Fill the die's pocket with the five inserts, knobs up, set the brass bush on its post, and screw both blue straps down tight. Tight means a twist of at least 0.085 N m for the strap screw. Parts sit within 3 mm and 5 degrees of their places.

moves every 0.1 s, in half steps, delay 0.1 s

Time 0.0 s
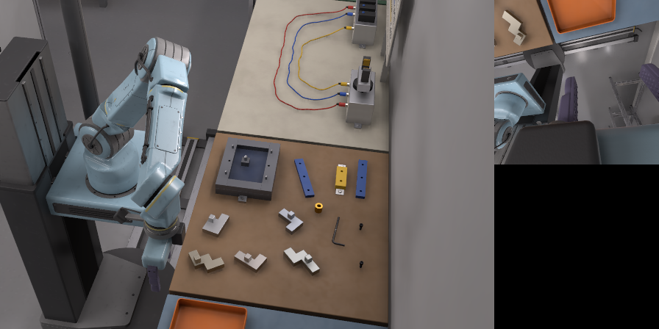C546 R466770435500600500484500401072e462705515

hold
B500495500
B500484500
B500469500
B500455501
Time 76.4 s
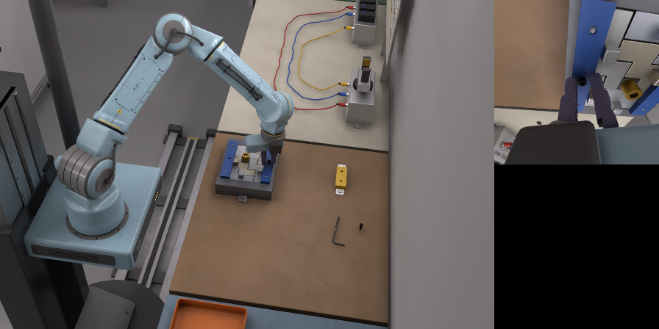C546 R526822561500600500404500472017e459727580

R494498505500382500500e510464454
R493498504500382500500e510466451
R491500502500380500500e511468450
R491500502500382500500e513472451
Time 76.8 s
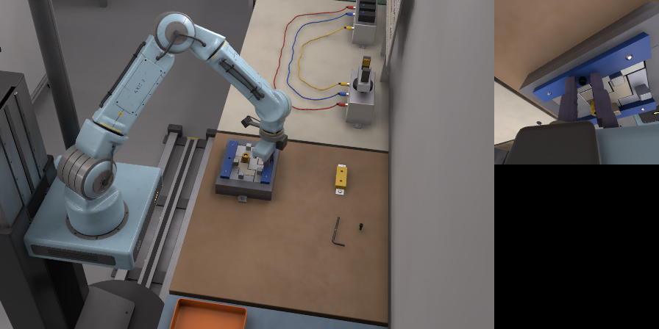C546 R525822562500600500474500404017e462718567

R492498500500382500500e513474451
R492500497500382500500
R493500495500382500500
R495500494500382500500
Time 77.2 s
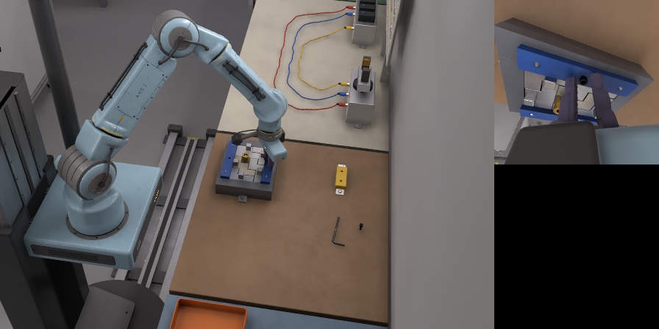C546 R523822562500600500558500419017e465713556

R496498493500380500500e512486454
R498500491500384500500e512490457
R498500491500382500500e514492453
R500500492500382500500e515494451
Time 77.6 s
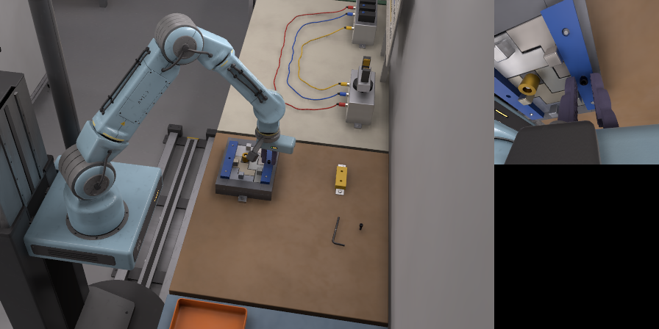C546 R522822560500600499600500495017e468711546

R503500492501382501500
R505500493501382501500
R506500492500390500483e516500461
R506500500501432499500e510502481
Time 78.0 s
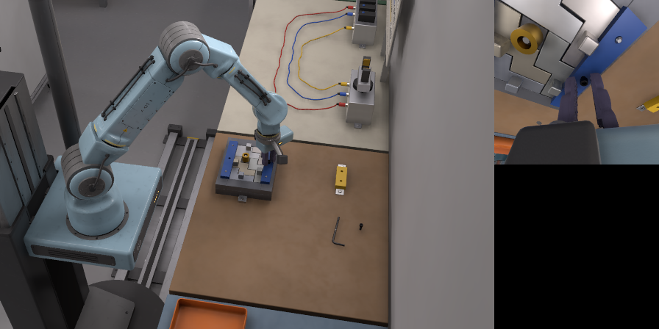C546 R523822559499600500574501567017e472710538

R505500506
hold
R500500500499502501500
hold
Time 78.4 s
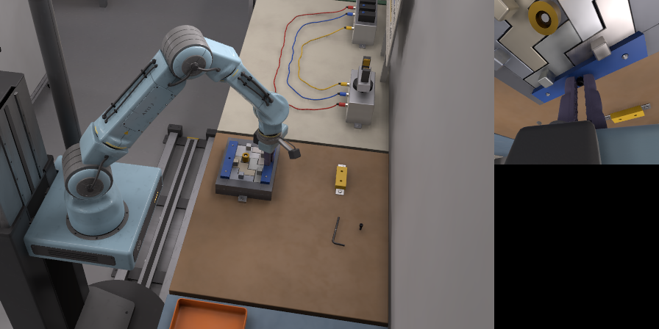C546 R524822559500600500550500587009e473711536

hold
hold
hold
R497500500500550500500
R497500500500600500500
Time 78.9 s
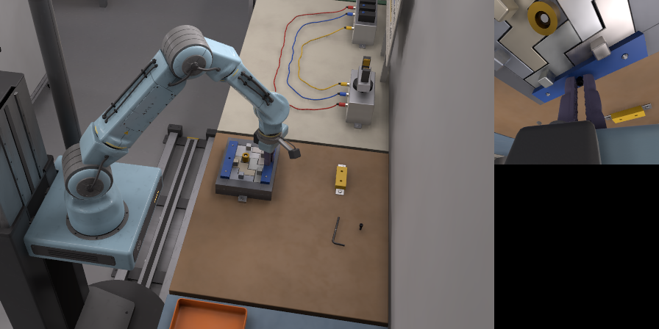C546 R524822559500600500551500586009e473711536

R496500501500620500500
R497500503500620500500e482502546
R497500503500620500500
R499500501499620501500
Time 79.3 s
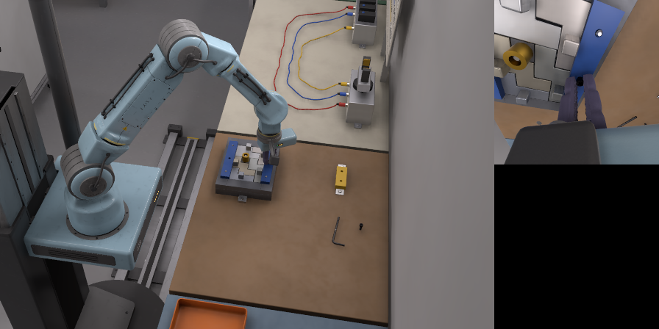C546 R524822560500600501597500523009e470711544

R499500501499622501500e483510553
R499502501499622501500
R500502500499622501500
R500502500499622501500
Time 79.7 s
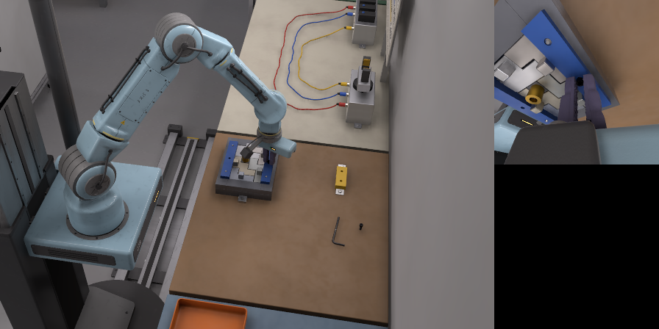C546 R524822561500600501572500431009e465713556

R500502500499622501500e483522556
R501502499500620503500
R501502499500620503500
R500502497500620503500e486530556
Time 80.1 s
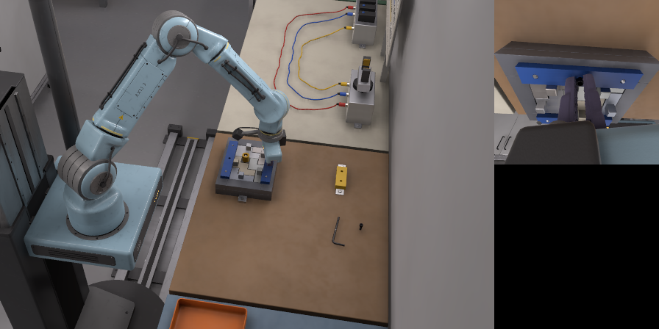C546 R525822561500600500490500401008e462718567

R500502497499620501500
R500502497499620501500
R499502496500620500500
R499502496500620500500e487544552
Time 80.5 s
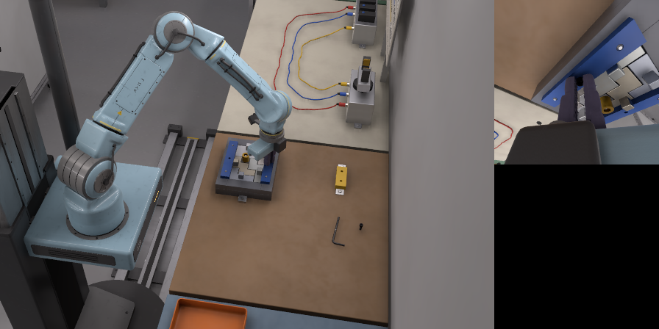C546 R526822561500600500423500436008e460723575

R499502496500620503500
R499502496501614501514
R502502496500572500509
R504502496500518500500
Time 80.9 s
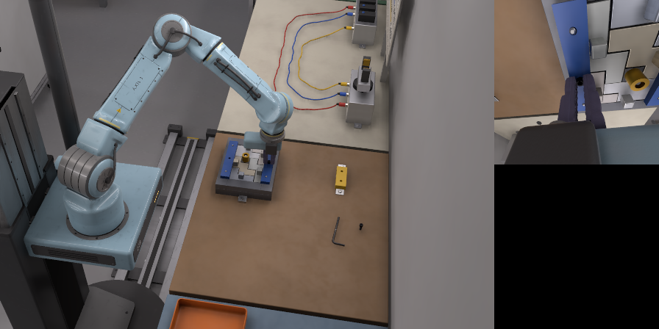C546 R526822560500600500403500525013e458734586

R504500502500454500500e506488486
R503500506500406500500
R500500508500386500500
R498498510500380500500
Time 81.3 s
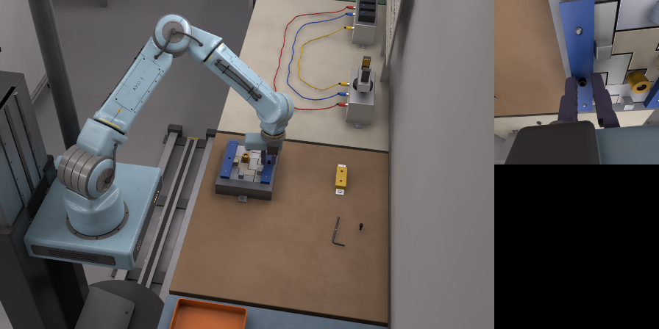C546 R526822560500600500400500494018e459730583

R495498510500380500500
R495500507500382500500e508464455
R493500504500382500500e510468457
R491500502500382500500e510470454
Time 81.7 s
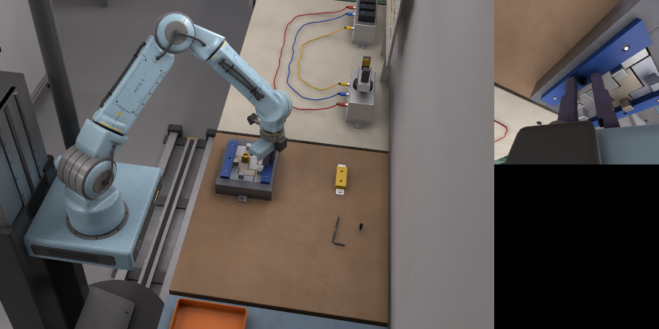C546 R526822562500600500443500418018e461721572

R492498500500382500500e510472451
R492498500500382500500
R492498500500382500500
R493500495501384499500
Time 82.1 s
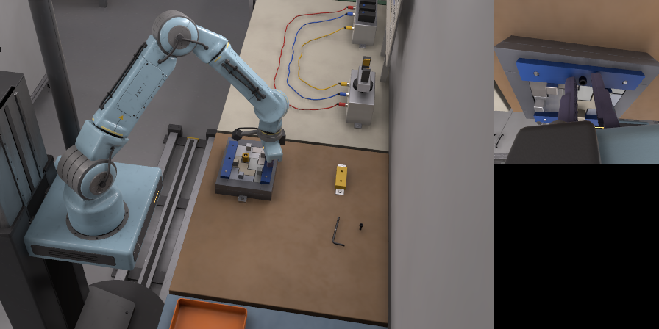C546 R524822562500600500540500408018e464714559

R495500494501382499500e512484454
R495500491500382500500
R496500493500384500500
R499500490500380500500
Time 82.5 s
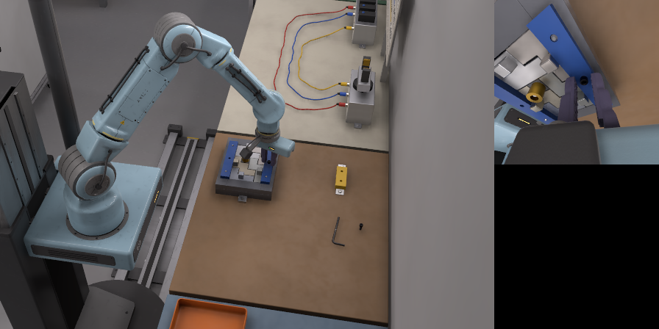C546 R522822561500600500592500462018e467712551

R502500490500382500500
R503500492500382500500e517498456
R505500493500382500500e516500458
R506500495500388500483e516502461
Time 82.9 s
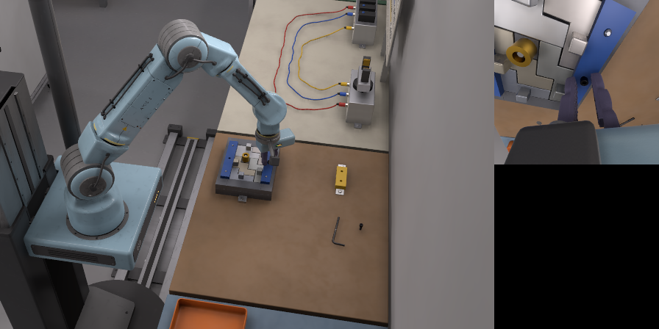C546 R523822559500600500588501548018e470710541

R507500499500432500500
R504500504501476501500
R500500503501498501500
hold
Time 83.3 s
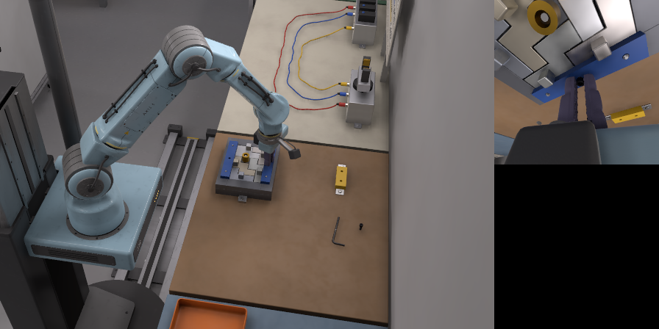C546 R524822559500600500550500587009e473711536

hold
hold
R497500500500550500500
R496500501500600500500
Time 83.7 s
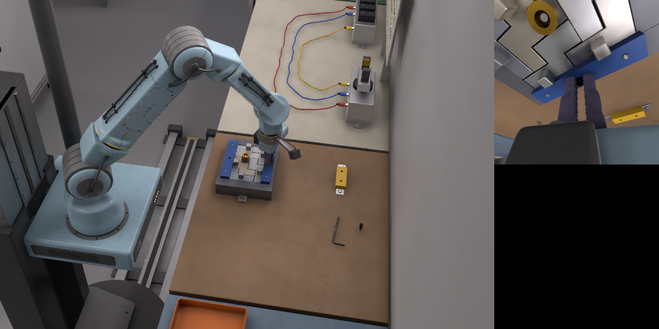C546 R524822559500600500551500586009e473711535

R494500503500620500500
R497500503500620500500e480500550
R497500503499620501500
R497500503499622501500
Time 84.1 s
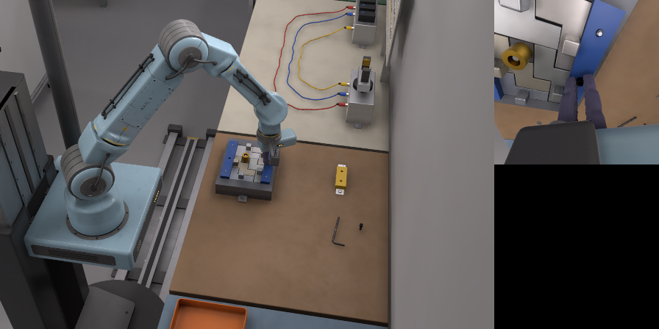C546 R524822560500600501599500513009e469711546

R498500504499622501500
R500500503499620501500e482512551
R500500503500622500500
R501500501500622500500
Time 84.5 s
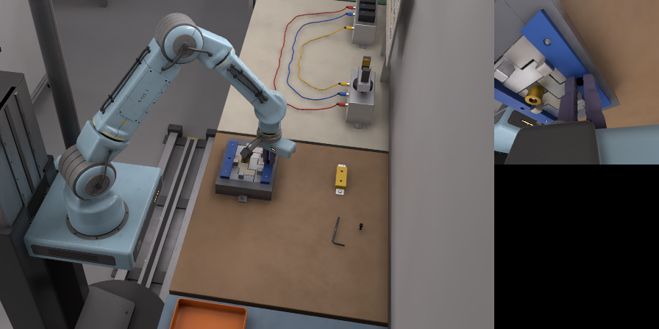C546 R524822561500600500572500430009e465713556

R500500500500620503500e484520554
R501500499500622503500
R501500499499622501500
R501500499499622501500
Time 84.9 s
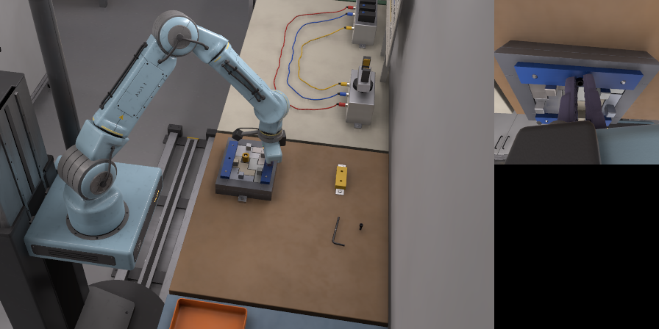C546 R525822561500600500490500400009e462718567

R500500497501622501500e486534553
R500500497500622500500
R499500496499620501500
R499500496501622501500
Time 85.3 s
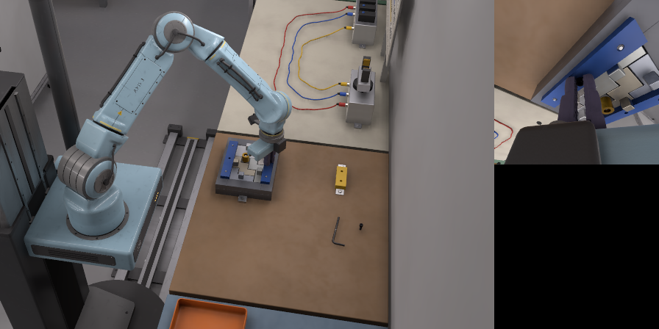C546 R525822561500600500423500436008e460723576

R497500494501620501500e489546550
R497500494500612500514
R500500494499572501509
R503500497500518500500
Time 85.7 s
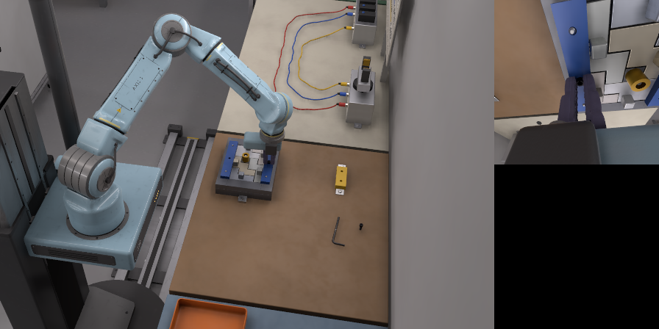C546 R526822560500600500402500519009e458733586

R504500502500456500500
R503500506500406500500
R501498507500386500500
R498498510500380500500e510460457
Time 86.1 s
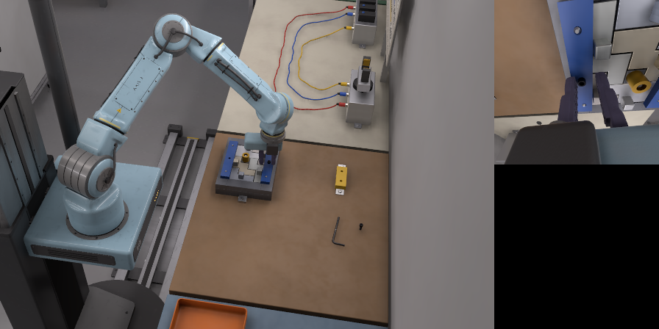C546 R526822560500600500400500494023e459730583

R495500510500380500505e508464458
R494500505500384500514e510466454
R493498504500382500500e510466451
R493498504500380500500e510468451
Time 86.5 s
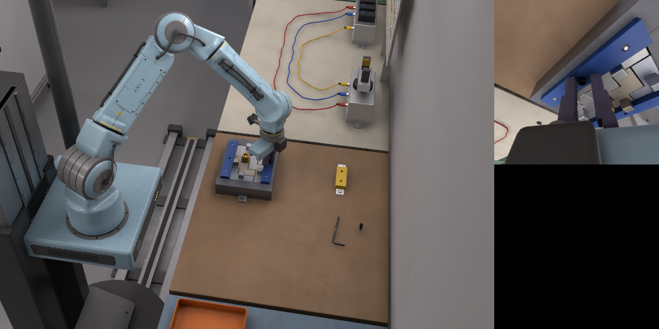C546 R525822562500600500452500412020e462720570

R491500502500382500492e513472451
R492500500500382500500e513474451
R492500497500382500500
R493500495500380500500
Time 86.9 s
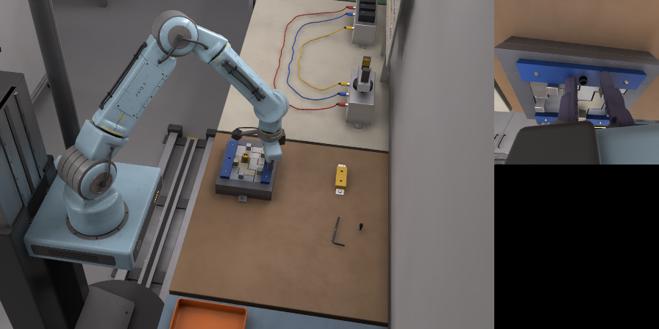C546 R523822562499600500538500408018e464714559

R493500493500382500500
R496498493501382499500e512486454
R498498491501384499500
R498500491500382500500
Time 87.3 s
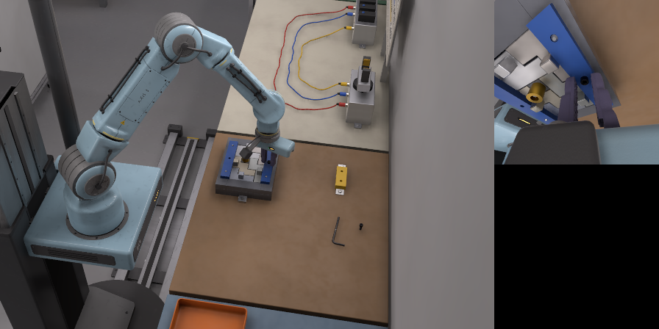C546 R522822561500600500596500472017e468711549

R500500492500382500500
R503500492500382500500
R506500492500382500500
R506500495500390500483e515502463
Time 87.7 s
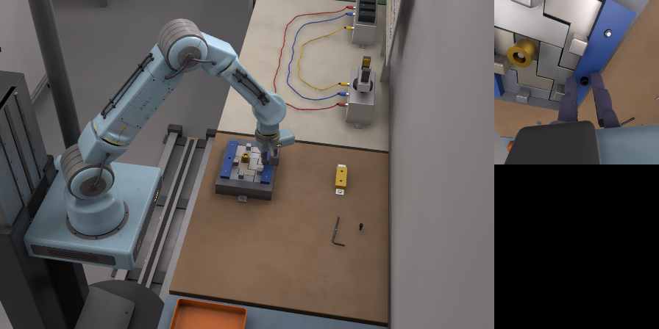C546 R522822559500600500588500548017e471710541

R506500500500432500500
R504500504
R500500500501498501500
hold
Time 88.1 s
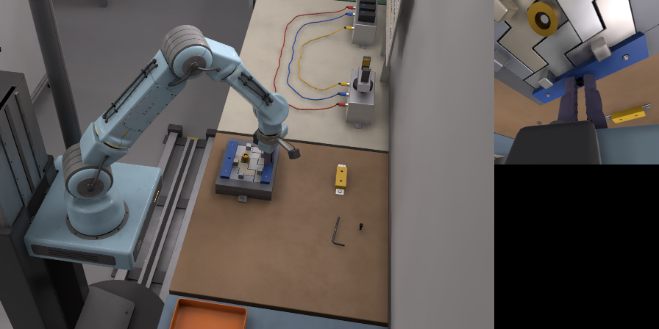C546 R524822559500600500550500586009e473711536

hold
R497500500499552501500
R497500500499602501500
R496500501499622501500
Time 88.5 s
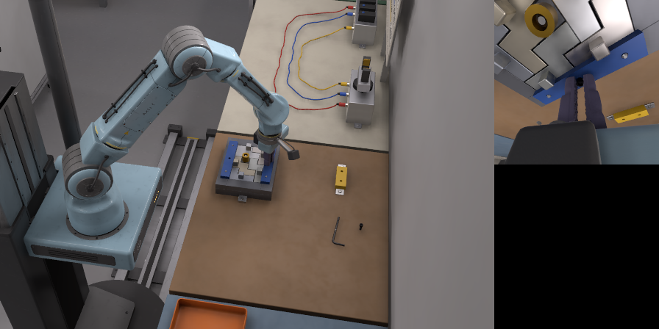C546 R524822560500600500570500571009e472711539

R496500501499620499500e479500551
R499500501497622500500
R499500501499622501500
R499500501500622500500
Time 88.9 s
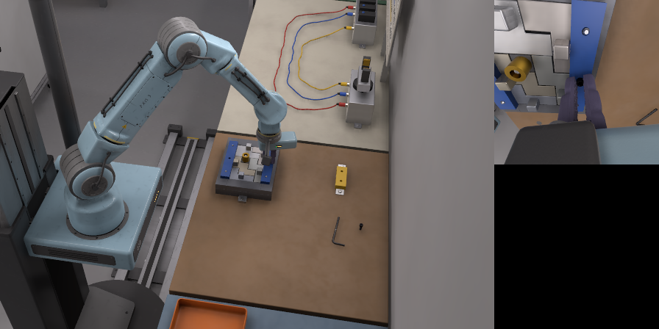C546 R524822561500600500599500490009e468711548

R499500501499622501500e481512554
R500500500499620501500
R500500500499620501500
R500500500499622501500
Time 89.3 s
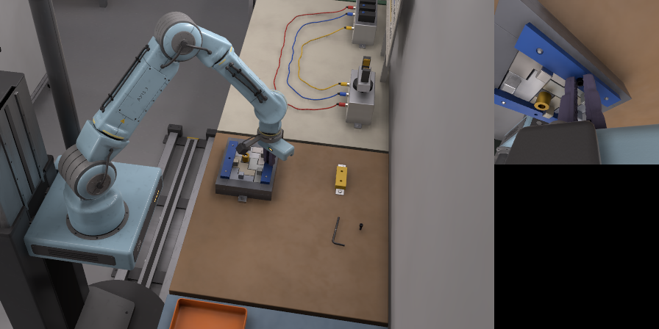C546 R524822561500600500554500416009e465714559

R500502500499622501500e483524556
R500502497499620501500
R500502497500622500500e484532557
R500502497501620501500
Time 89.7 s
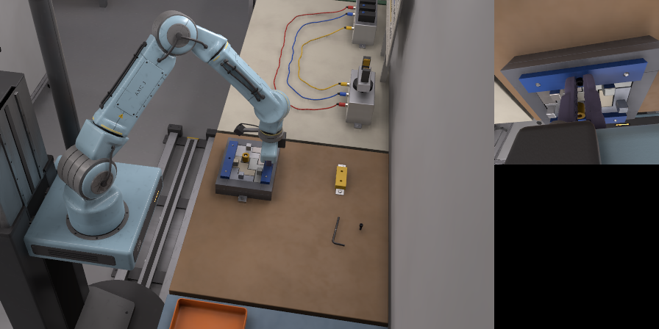C546 R525822561500600500479500402008e462718567

R500502497500620503500
R499502496499622501500
R499502496500622500500e486546556
R497502494500620500500
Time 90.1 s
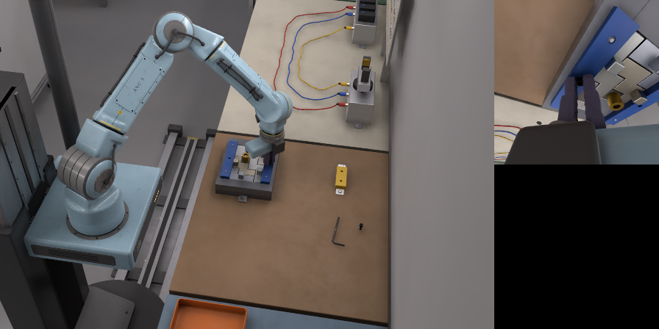C546 R526822561500600499410500456008e460725578

R499502496500614500514
R502502496500572500509
R503502497500518500500
R504500502500456500500
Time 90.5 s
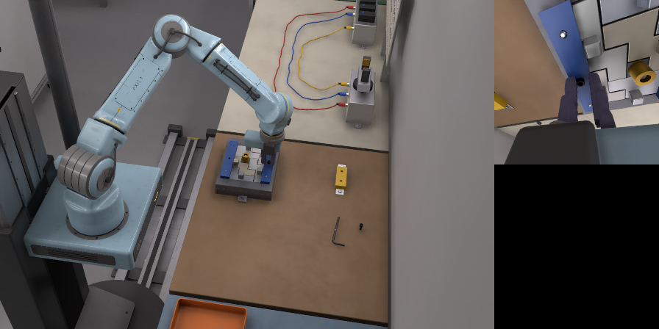C546 R526822560500600500404500529017e458734586

R503498506500406500500e508466466
R500498508500384500500
R498500510500380500500
R497498508500382500500
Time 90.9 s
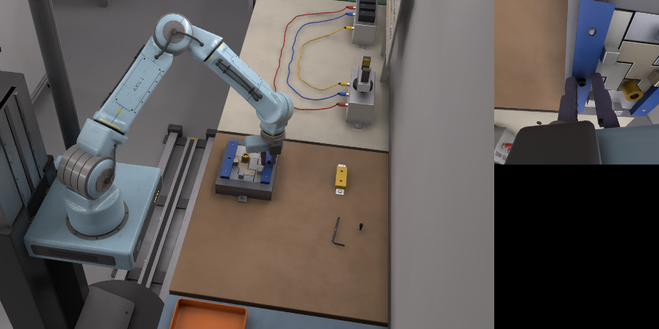C546 R526822561500600500408500462017e460726578

R495498507500382500500e508464455
R493500504500382500500e510468457
R491500502500380500500e511470452
R492498500500382500500
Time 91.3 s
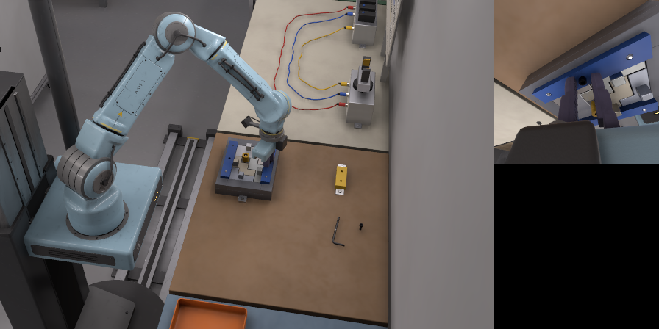C546 R525822562500600500462500408017e462720570

R492498500500382500500
R493500498500382500500
R492500497500382500500
R493500495500382500500e512484457
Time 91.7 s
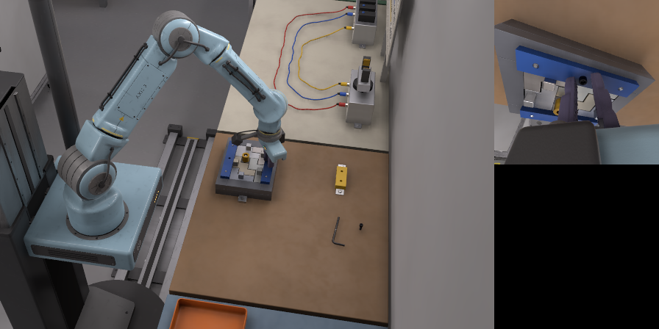C546 R523822562500600500548500412017e465714559

R496500493500384500500e514488458
R498500491500382500500e515490454
R499498490500380500500
R500500492500382500500
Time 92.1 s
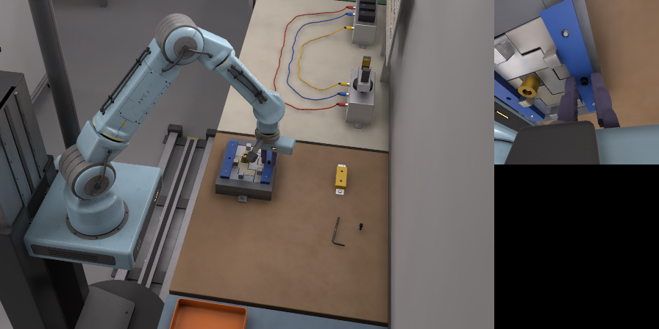C546 R522822561500600500599500483017e468711549

R503500492500382500500
R503500492500382500500
R505500493500384500500e516502458
R507500496501382501500e519506461
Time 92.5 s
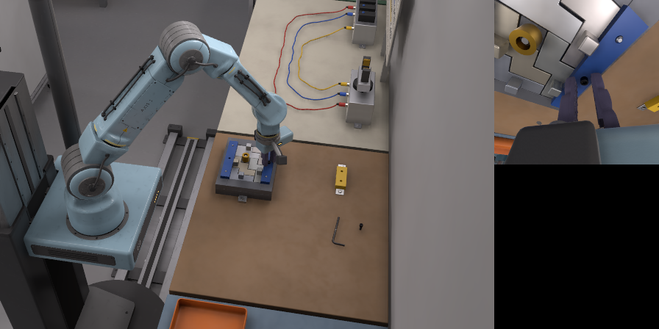C546 R523822559500600499567500574017e472711536

R509500498500388503483
R506500500500430500500
R503500506
hold
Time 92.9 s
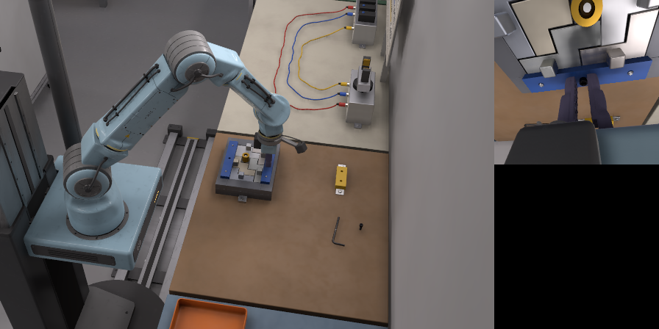C546 R524822559500600500510500600011e475711531

hold
hold
R497500500500550500500
R497500500500600500500
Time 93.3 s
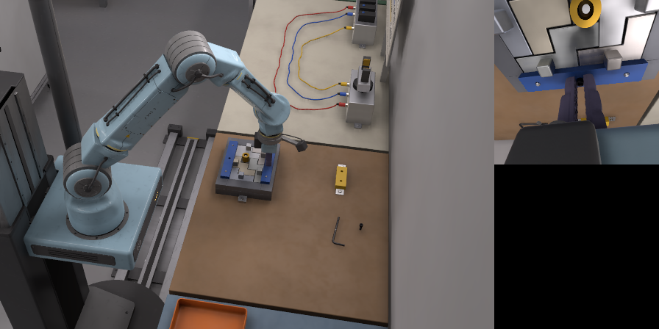C546 R524822559500600500509500600009e475712531

R496500501499618501500
R496500501499620501500e480498547
R496500501500620500500
R497500503499618499500
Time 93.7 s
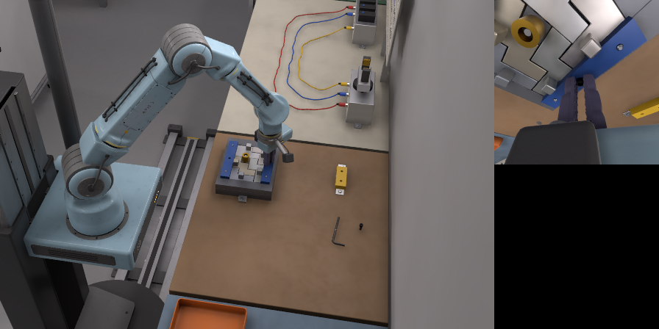C546 R524822560499600500579501562009e472711539

R499500501497620500500
R499500501499618501500e482506551
R499500501500620500500
R499500501497622500500
